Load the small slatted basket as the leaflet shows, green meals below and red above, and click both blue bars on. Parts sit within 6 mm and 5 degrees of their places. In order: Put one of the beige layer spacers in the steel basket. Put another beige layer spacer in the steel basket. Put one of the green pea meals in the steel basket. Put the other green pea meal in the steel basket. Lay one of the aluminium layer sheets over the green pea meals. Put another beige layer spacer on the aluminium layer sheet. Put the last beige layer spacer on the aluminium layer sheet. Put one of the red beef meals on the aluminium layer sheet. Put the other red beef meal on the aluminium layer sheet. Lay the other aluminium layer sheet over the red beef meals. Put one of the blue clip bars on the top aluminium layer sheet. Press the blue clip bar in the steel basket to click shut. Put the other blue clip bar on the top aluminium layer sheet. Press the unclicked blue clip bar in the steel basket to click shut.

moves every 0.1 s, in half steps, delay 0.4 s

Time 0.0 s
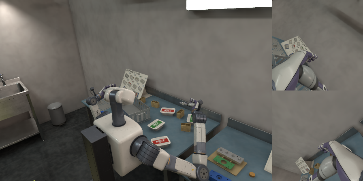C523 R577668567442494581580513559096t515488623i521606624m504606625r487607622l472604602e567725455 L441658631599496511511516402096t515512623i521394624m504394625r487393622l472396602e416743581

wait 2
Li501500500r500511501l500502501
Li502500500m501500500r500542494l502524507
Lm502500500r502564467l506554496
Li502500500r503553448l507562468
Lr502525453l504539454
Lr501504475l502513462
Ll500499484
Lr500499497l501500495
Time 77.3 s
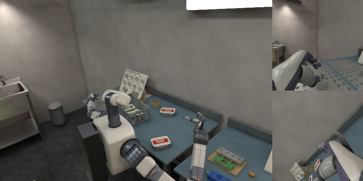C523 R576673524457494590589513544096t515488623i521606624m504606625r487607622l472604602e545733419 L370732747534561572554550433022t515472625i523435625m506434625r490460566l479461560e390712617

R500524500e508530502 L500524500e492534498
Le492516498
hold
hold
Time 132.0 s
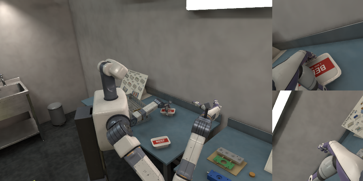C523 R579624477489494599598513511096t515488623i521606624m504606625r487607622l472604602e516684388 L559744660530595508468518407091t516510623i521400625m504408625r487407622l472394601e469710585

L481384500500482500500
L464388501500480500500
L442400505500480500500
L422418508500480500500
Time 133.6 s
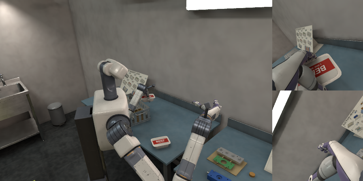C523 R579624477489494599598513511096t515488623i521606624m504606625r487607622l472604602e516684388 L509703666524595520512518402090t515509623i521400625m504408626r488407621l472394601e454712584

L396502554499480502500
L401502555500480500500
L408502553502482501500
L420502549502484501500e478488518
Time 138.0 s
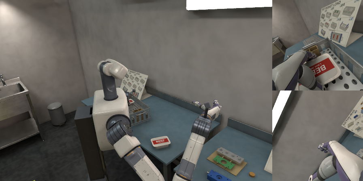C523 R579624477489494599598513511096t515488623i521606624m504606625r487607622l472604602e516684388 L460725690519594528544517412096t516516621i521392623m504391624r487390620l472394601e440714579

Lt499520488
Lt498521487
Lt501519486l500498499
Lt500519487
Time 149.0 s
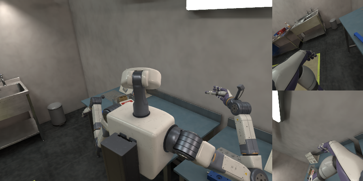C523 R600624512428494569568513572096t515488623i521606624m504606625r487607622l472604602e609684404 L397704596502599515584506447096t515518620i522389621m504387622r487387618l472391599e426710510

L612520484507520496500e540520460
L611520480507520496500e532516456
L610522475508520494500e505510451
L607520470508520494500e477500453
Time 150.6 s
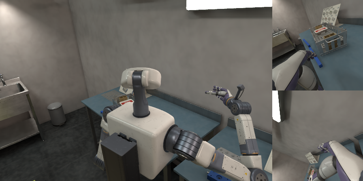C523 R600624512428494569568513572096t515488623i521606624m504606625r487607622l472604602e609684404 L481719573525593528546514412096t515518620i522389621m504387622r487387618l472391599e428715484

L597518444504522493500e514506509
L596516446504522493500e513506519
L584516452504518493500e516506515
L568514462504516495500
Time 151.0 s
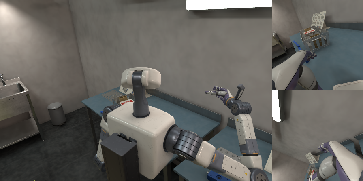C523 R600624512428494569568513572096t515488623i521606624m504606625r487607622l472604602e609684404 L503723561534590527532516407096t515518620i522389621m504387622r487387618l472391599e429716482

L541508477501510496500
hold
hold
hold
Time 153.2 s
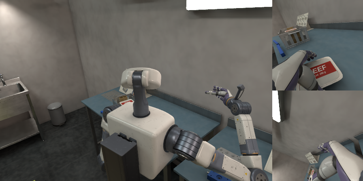C523 R600624512428494569568513572096t515488623i521606624m504606625r487607622l472604602e609684404 L526743550543587524517518403096t515518620i522389621m504387622r487387618l472391599e432717483

Lt500489504i499511504m500512503r500512503
Lt500489504i500513504m500512503r500512503l500504503
Lt500491503i500511502m500511501r500511501
Lt500506498i500502501m500513500r500513500
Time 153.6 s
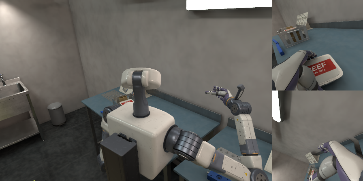C523 R600624512428494569568513572096t515488623i521606624m504606625r487607622l472604602e609684404 L526744550543587524517518403096t515518620i521389621m504388623r487388619l472390598e432717483

Lm500512500r500512500
Lm500512500r500499500
Lt500492502i500507501m500498500r500499500l499502502
Lt500481504i500510501m500497500r500499500
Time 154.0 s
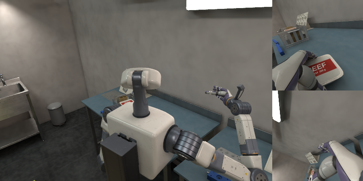C523 R600624512428494569568513572096t515488623i521606624m504606625r487607622l472604602e609684404 L526744550543587524517518403096t515512623i521398625m504404625r487403621l472392600e432717483

Lt500475505i500512502m500498500r500503500l499501501
Lt499482503i500513502m500502500r500504500
Lt497487502i500516502m500503500r500505501l500502501
Ll501504503
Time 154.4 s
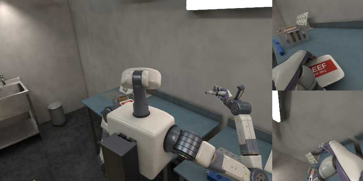C523 R600624512428494569568513572096t515488623i521606624m504606625r487607622l472604602e609684404 L526744550543587524517518403092t516511622i521400625m504409625r487406621l472394601e432717483

hold
Lt496487502l500501500
hold
L499482504
L495448509501498498500r501504500l500499500
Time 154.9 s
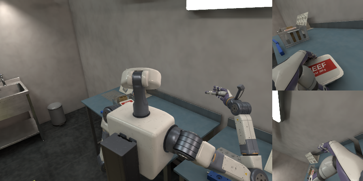C523 R600624512428494569568513572096t515488623i521606624m504606625r487607622l472604602e609684404 L526744550543587524517518403088t517507623i521400625m504409625r487407622l473394601e432717482

L489418528501496498500
L477408549500494500500e510502543
L468412570500494500500t500487502l499503502e507498561
L462422584500494500500e504496568
L457432591500492500500e504494570
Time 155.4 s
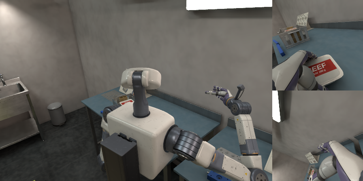C523 R600624512428494569568513572096t515488623i521606624m504606625r487607622l472604602e609684404 L525738551543587525518518403088t514508623i521400625m504409625r488406621l472393600e434717484

L456436595502492501500e501490571
L456442595502492501500e499486571
L454446595501492502500
L453450599501492502500r500505501l501500500
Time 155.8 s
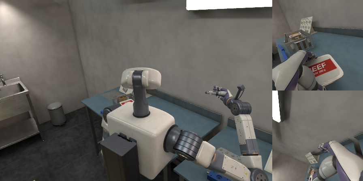C523 R600624512428494569568513572096t515488623i521606624m504606625r487607622l472604602e609684404 L519722565542587526522518404088t515507623i521400625m504409625r488407621l472394601e434717496

L452456602500492500500
L451464604500492500500e491474562
L449470604502492501500e488470559
L449476604502492501500i499516502r500504500l500502501e489470555
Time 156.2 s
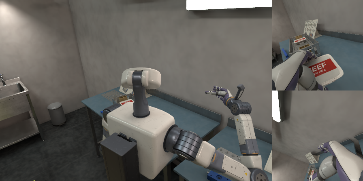C523 R600624512428494569568513572096t515488623i521606624m504606625r487607622l472604602e609684404 L510711584540587529527519406088t515507623i521400625m504409625r488407621l472395602e435713510

L449484606502492501500
L448488608502492501500
L450494608502492501500r500505500l499498499
L450498608500492500500
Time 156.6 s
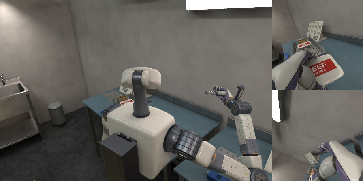C523 R600624512428494569568513572096t515488623i521606624m504606625r487607622l472604602e609684404 L500704605538587531532519407088t515507623i521400625m504409625r488407622l473394601e433708522

L450502608500492500500e502466549
L448504608502492501500t499488502l500502501
L449508606502492501500
L453508599502494501500
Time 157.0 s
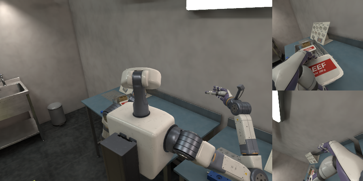C523 R600624512428494569568513572096t515488623i521606624m504606625r487607622l472604602e609684404 L491702624537587533536519409088t515507623i520400625m504409625r487407621l473395602e433704530

L461506586501494502500l499499499
L474504559
L487502529
L496500507502498501500
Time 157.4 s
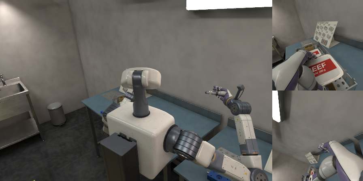C523 R600624512428494569568513572096t515488623i521606624m504606625r487607622l472604602e609684404 L480703648535587534541519411088t515507623i520400625m504409625r487407621l472395602e435695542

hold
hold
L501500498
hold
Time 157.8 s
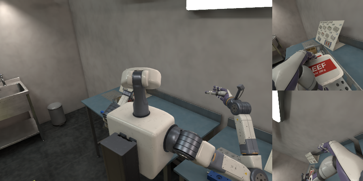C523 R600624512428494569568513572096t515488623i521606624m504606625r487607622l472604602e609684404 L475704659534587535542519412088t515507623i520400625m504409625r487407621l472394601e438691546

L501500498
hold
L502498499
hold
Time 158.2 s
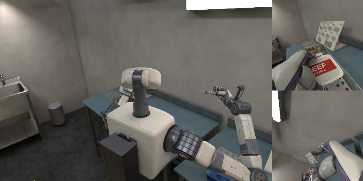C523 R600624512428494569568513572096t515488623i521606624m504606625r487607622l472604602e609684404 L475704659533587536543520412088t515507623i520400625m504409625r487407621l472394601e438691546

hold
hold
L499528498
L499556496499498502500
L499578496
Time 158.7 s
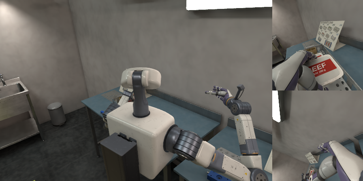C523 R600624512428494569568513572096t515488623i521606624m504606625r487607622l472604602e609684404 L475705659533587536543520412088t515507623i520400625m504409625r487407621l472394601e438692546

L501576498
L501562498
L501544498
L499532498t498489502i501517503r500504501
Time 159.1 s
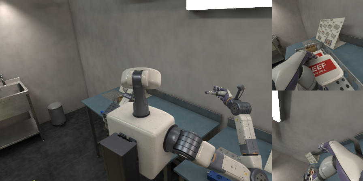C523 R600624512428494569568513572096t515488623i521606624m504606625r487607622l472604602e609684404 L475714658532588536544520412088t515507623i520400625m504409625r487407621l472394601e439694544

L498526499t499492502i501512502r500503501e498502499
L500516500t500497501i500504501m500501500r500501500
Lt501500500i499499500m500499500r500499500l500499499
Lt500501500i499497500m500496500r500497500l500497498
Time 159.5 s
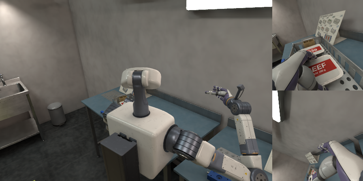C523 R600624512428494569568513572096t515488623i521606624m504606625r487607622l472604602e609684404 L475724658532587536544520412088t515507623i521400625m504409625r487407621l472394601e440697542

Lt500503500m500495500r500496500l500496497
Li500498500l500499500
Ll500504503
Lt500497501i501504501m500501500
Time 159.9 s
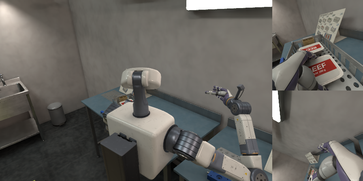C523 R600624512428494569568513572096t515488623i521606624m504606625r487607622l472604602e609684404 L475726658532587536544520412093t516510623i520397625m504407625r487405621l472393600e440697542

Lt500489503i500509503m500503500r500504501l501513507
Lt500481504i500513503m500506500l501511506
Lt500483504i500510503m500504500r500503500l500501501
L501504498t499497501i500502501m501500500r500499500l500498499
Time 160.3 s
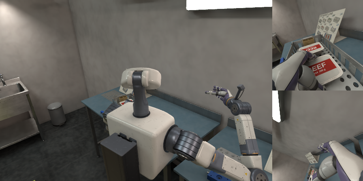C523 R600624512428494569568513572096t515488623i521606624m504606625r487607622l472604602e609684404 L475726658532587536544520412096t515515622i520394624m504403625r487402621l472393600e440697542

Lt499502500i500501500m500501500r500500499l499500500
L501502498498500499500t499503499i500499500m500499500r500498500l499499499
L502500499t499503498i500498499m500497500r500496500l499497498
L503498497t499503498i500495498m500495500r500494500l500497498
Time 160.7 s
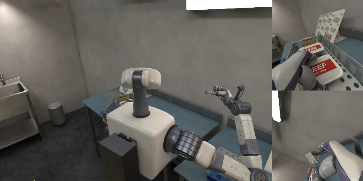C523 R600624512428494569568513572096t515488623i521606624m504606625r487607622l472604602e609684404 L475726658532587537544521412095t517511623i521397625m503405626r487404621l472395602e440697542

L502494499t499505497i500493497m500492500r500492500l499494496
L501492498t500504498i500491496m500487498r500489498l500495496
L500492500t502499501i500491496
Li500495498l500499499
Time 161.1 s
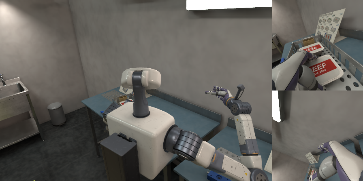C523 R600624512428494569568513572096t515488623i521606624m504606625r487607622l472604602e609684404 L475726658532588536543520412096t516516621i521396625m504402626r487400621l472394601e440697542

Li500498498r501496499
L499498502t499498500i500498498
Lt498499500i500498499r501495498
Li500498499
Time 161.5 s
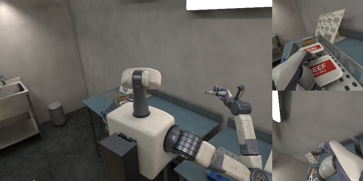C523 R600624512428494569568513572096t515488623i521606624m504606625r487607622l472604602e609684404 L476725657532588536544520412096t516519620i521391623m503390624r487392620l473392600e440697541

L499484502r500494498
L499454502i500496498r500494498
L492430498500504500500r500499500
L481422488498508499500r500502501
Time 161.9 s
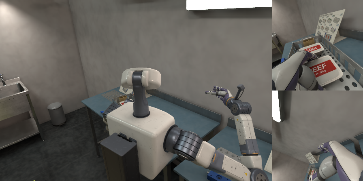C523 R600624512428494569568513572096t515488623i521606624m504606625r487607622l472604602e609684404 L476724657532588536544520412096t516516621i521393624m503389624r488391620l473392600e440697542

L458428474497516497500i501497498r500503501
L434438463497520495500
L414450453495524494500
L405458448495526496500i500496498
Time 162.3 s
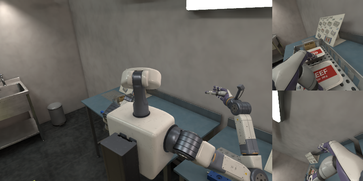C523 R600624512428494569568513572096t515488623i521606624m504606625r487607622l472604602e609684404 L474713657533588535542520411096t515516621i521393624m503389624r488387619l473392600e436694543

L406462446495526496500
L406464446495524496500
L406464446495524494500
L406464446495526496500
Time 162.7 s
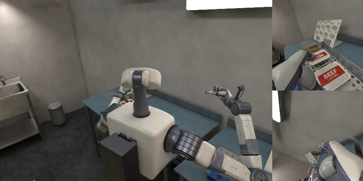C523 R600624512428494569568513572096t515488623i521606624m504606625r487607622l472604602e609684404 L459702648540587527528516406096t515516621i521394624m504389624r488389619l473392600e418690538

L405464448495526496500
L403464447495524496500
L405464448495524496500
L405464448494524498500
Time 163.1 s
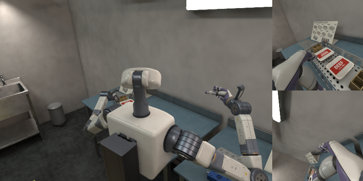C523 R600624512428494569568513572096t515488623i521606624m504606625r487607622l472604602e609684404 L441695637546587517513513402096t515516621i521394624m504389624r488389619l473392600e403686529

L406462450492524498500
L406462452492524498500
L405460454492524498500
L405458454494524498500
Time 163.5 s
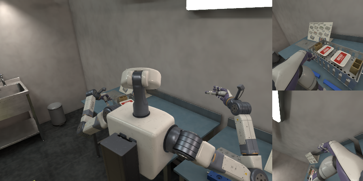C523 R600624512428494569568513572096t515488623i521606624m504606625r487607622l472604602e609684404 L422687626550586507496510401096t515516621i521394624m504389624r488389619l473392600e397682524

L405458454494524498500
L405458454492524500500
L405458454492524500500
L405456454492524500500
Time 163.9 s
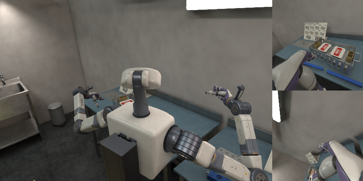C523 R600624512428494569568513572096t515488623i521606624m504606625r487607622l472604602e609684404 L403679616552585495480507402096t515516621i521394624m504389624r488389619l473392600e392675525

L412460458493522502500
L425464464493520502500
L449476476493514502500
L476490489496508501500
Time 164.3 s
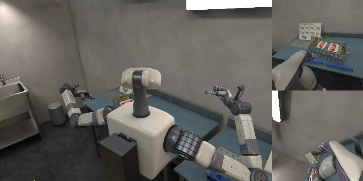C523 R600624512428494569568513572096t515488623i521606624m504606625r487607622l472604602e609684404 L385670606551584483464503407096t515516621i521394624m504389624r488389619l473392600e388662529

hold
hold
hold
hold
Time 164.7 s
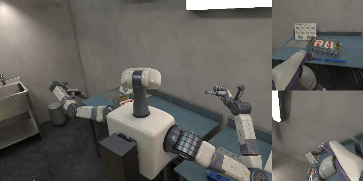C523 R600624512428494569568513572096t515488623i521606624m504606625r487607622l472604602e609684404 L374665601549584476455501411096t515516621i521394624m504389624r488389619l473392600e388650533

hold
hold
L498498501
hold
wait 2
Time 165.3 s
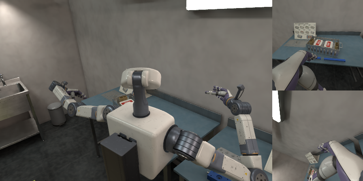C523 R600624512428494569568513572096t515488623i521606624m504606625r487607622l472604602e609684404 L374665601549584476455500411096t515516621i521394624m504389624r488389619l473392600e388649534

B500503498
B502511492
B504523484
B505534476
B507544469
